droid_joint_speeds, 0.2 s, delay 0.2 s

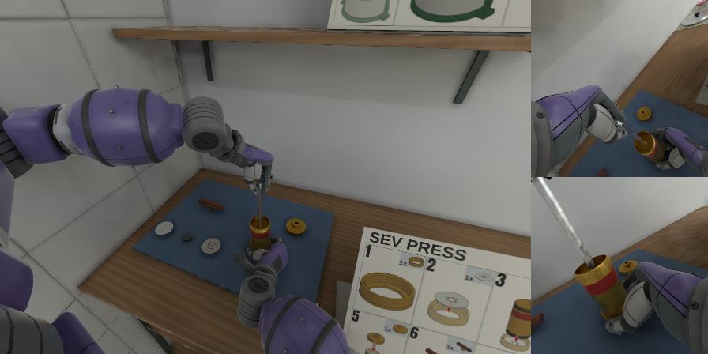R joints 50 -11 -89 65 -29 -60 154, 439 272 27, 39 73 -56, 88 -47 0, 40, tips 15 10 125, 15 85 125, 7 45 62, -10 43 55. L joints 112 79 -101 123 66 -56 41, 444 279 237, 2 -1 -100, -98 19 -2, 1, tips 15 -37 124, 24 -56 126, 6 -48 124, -10 -43 55. Torso joints 513. Base. Camera 107 47 574, 68 43 -59, 54 -84 0

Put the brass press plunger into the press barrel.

[0.00, 0.00, 0.00, 0.01, 0.00, 0.00, 0.00, 0.75, 0.000, 0.000, 0.000, 0.000, 0.000, 0.000, 0.000, 0.000, 0.000, 0.000, 0.000, 0.000, -0.32, -0.07, -0.10, -0.08, -0.41, 0.27, 0.23, 1.00, 0.000, 0.000, 0.000, 0.000, 0.000, 0.000, 0.000, 0.000, 0.000, 0.000, 0.000, 0.000, 0.000, 0.000, 0.000, 0.00]
